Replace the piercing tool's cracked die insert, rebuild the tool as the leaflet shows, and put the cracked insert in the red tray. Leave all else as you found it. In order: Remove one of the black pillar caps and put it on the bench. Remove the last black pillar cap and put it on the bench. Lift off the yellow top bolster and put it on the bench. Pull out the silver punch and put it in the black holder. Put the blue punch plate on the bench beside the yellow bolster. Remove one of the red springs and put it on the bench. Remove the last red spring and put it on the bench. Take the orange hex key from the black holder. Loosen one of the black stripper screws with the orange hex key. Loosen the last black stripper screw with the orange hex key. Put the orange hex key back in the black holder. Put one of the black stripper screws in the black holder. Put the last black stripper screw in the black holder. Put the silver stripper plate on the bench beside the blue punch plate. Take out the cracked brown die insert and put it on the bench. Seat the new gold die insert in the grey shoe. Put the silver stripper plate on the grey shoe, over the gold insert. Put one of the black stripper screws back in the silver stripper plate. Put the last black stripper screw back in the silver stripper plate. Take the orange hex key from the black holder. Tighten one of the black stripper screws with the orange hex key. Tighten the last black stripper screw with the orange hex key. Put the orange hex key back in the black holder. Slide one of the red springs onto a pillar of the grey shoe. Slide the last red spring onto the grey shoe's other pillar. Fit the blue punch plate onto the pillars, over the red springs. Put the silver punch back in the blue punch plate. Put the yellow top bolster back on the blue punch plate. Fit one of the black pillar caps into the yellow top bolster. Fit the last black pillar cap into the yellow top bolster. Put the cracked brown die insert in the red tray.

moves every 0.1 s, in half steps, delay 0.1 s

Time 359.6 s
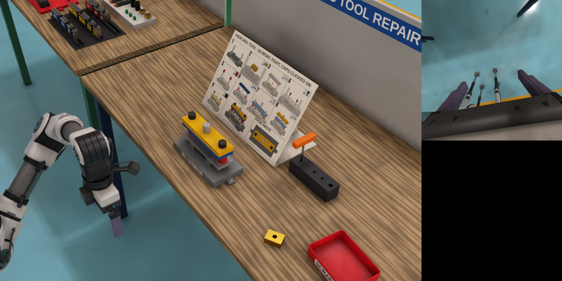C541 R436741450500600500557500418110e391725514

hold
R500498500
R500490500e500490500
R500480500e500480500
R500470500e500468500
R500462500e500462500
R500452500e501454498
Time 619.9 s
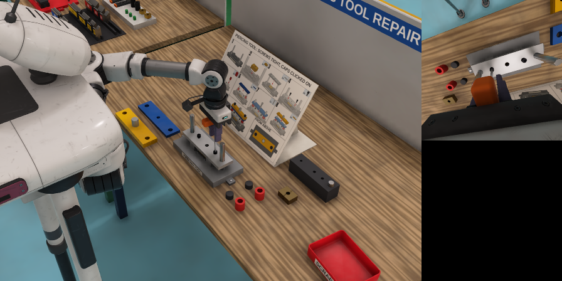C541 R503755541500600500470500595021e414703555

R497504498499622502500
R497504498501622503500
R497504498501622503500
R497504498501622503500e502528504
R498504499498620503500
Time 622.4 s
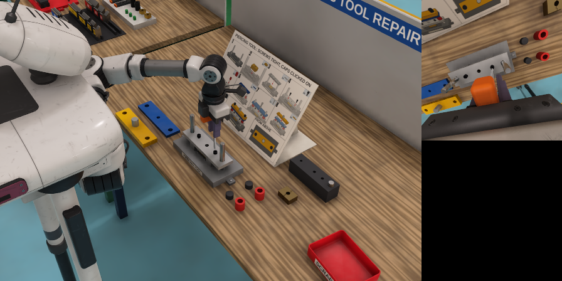C541 R502751541501600501555501416021e414704555

R499490497498380499500
R501492498500380500500
R500492500500380500500
R500494500498382499500
R501494498498382499500
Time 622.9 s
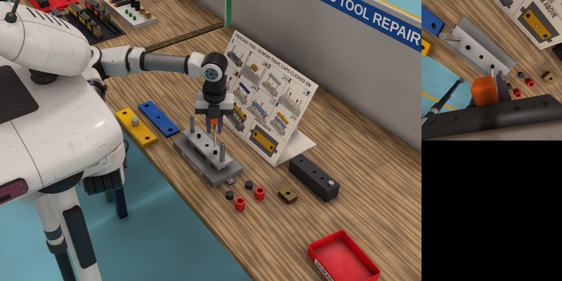C541 R502748541500600501599500516021e414694553

R503498499500380500500
R503498499500380500500
R502500501498380499500e499486494
R500498500498380499500e498492496
R502500501498380499500e498498499
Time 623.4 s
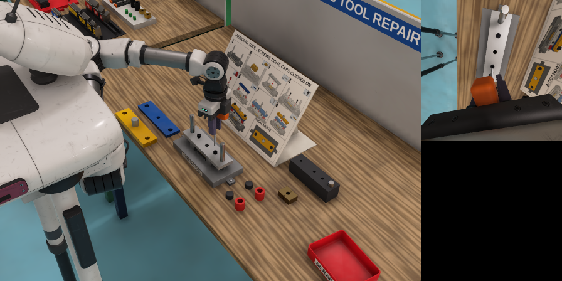C541 R503748541499600500535501594021e414687551

R502500501500380500500e500500500
R502500501500380500500e500498500
R500500500500382500500e501508503
R500500500500382500500
R500500500500380500500e497502501
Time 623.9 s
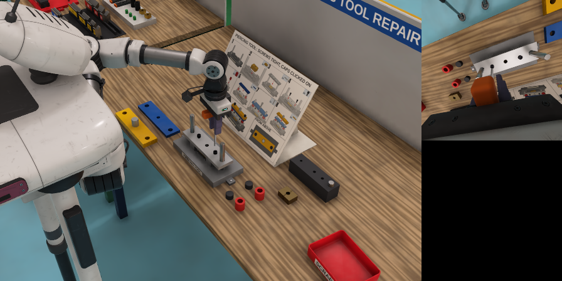C541 R503748541500600499436501577021e414687551

R501498503500380500500e497502501
R501500503500380500500e497502501
R499500502500380500500e497504501
R500500500500382500500
R500500500498392499500e497506501
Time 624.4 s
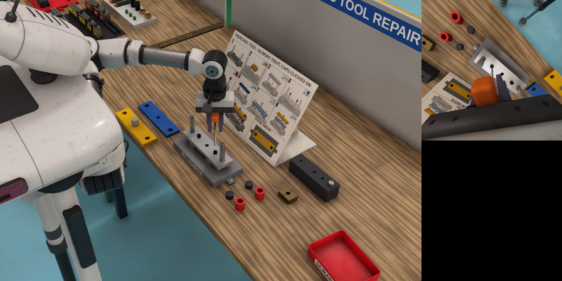C541 R503748541501600499400501493021e413687551

R499498502500408500500e498510503
R499500502500444500500
R500500500500478500500
hold
hold
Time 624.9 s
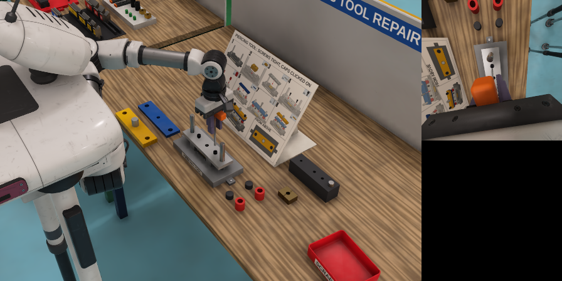C541 R503748541501600500424501435021e413688551

hold
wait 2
R500514500500496500500
R500528500500494500500
R500532500
R499526502500498500500
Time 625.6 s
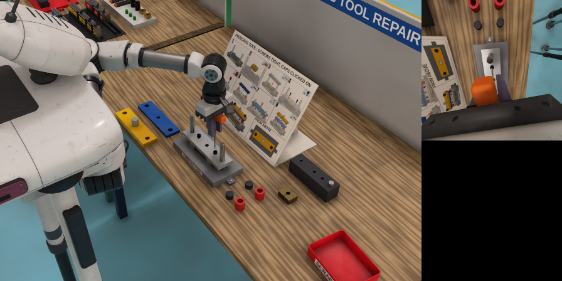C541 R503752541501600500426501433021e413689551

R500520500
R500516500
hold
R500502500502506501500
R500502500502534501500
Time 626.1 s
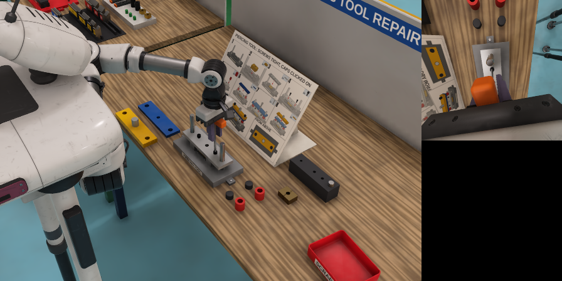C541 R503755541502600500426501433021e413691552

R500504500500570500500
R500504500500598500500
R500504500500614500500
R500504500502620501500
R498504499502622501500e504534508
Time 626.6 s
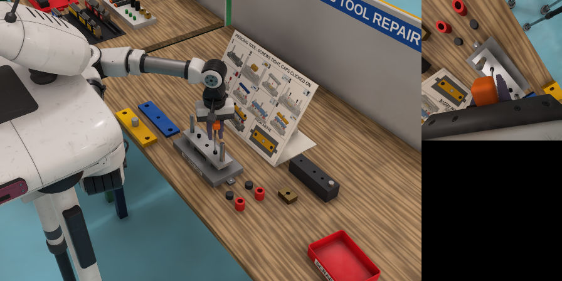C541 R503755541501600499400501498021e413695553

R498504499500622500500
R498504499499622502500
R498504499499622502500
R499504497499622502500
R497504498499622502500
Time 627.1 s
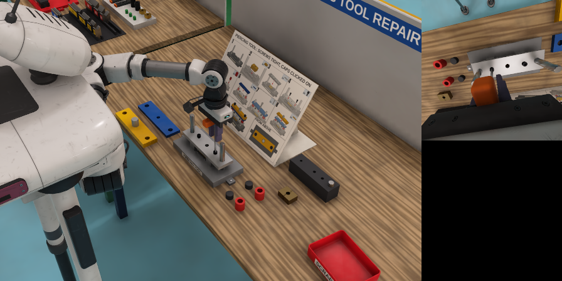C541 R503755541500600499450501586021e414702555

R497504498499622502500
R497504498499622502500
R497504498501622503500
R497504498501622503500
R497504498499622502500e497506501
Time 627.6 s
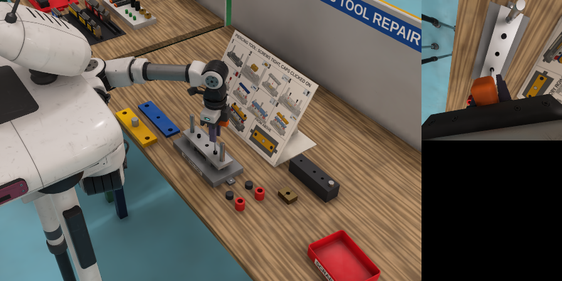C541 R503755541500600501551499586021e415707556

R496504499499622502500e497490498
R496504499499622502500
R497504501501622503500
R497504501499622504500
R497504501499622504500
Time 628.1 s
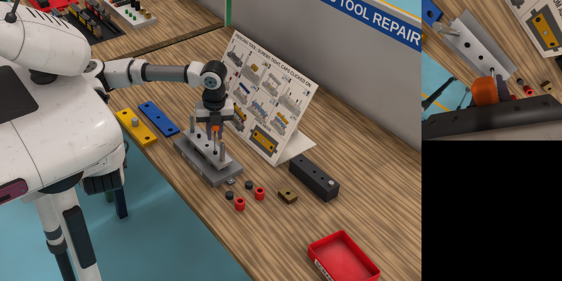C541 R503755541501600502599499487021e415709556

R497504501501622503500e498492499
R497504501501622503500e497482498
R497504501501620503500
R497504501501610503500
R497504501501592503500
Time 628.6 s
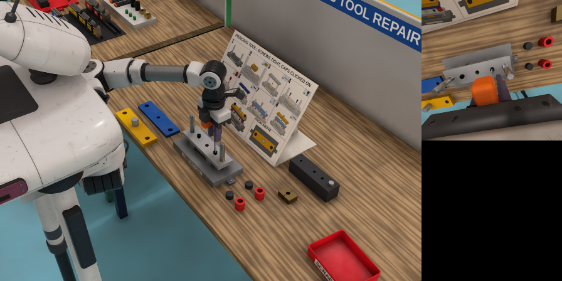C541 R503755541502600502548501412021e414708556

R497504501501558503500
hold
hold
hold
R497486501
